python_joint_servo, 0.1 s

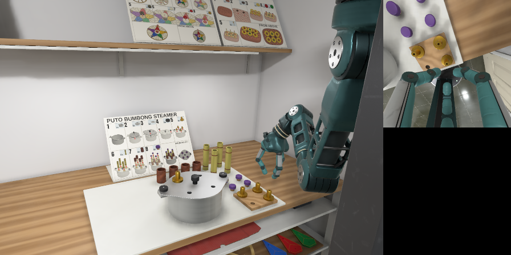R joints 10 15 107 40 -105 122, 468 -1 135, -1 0 -100, -44 -90 0, 30, tips 0 -24 152, 20 11 152, -20 12 152. Torso joints 763. Base. Camera -419 351 573, 96 -4 -28, -4 -100 2
arm.servo_j([0.179, 0.267, 1.861, 0.698, -1.837, 2.137])
arm.gripper.move(0.030)
arm.move_thumb(0.000, -0.024, 0.152)
arm.move_index(0.020, 0.011, 0.152)
arm.move_middle(-0.020, 0.012, 0.152)
torso.move(0.763)
base.move(0.000, 0.000, 0.000)

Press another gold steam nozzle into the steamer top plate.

arm.servo_j([0.180, 0.274, 1.874, 0.702, -1.853, 2.150])
arm.move_thumb(0.000, -0.023, 0.152)
arm.move_index(0.019, 0.012, 0.152)
torso.move(0.737)
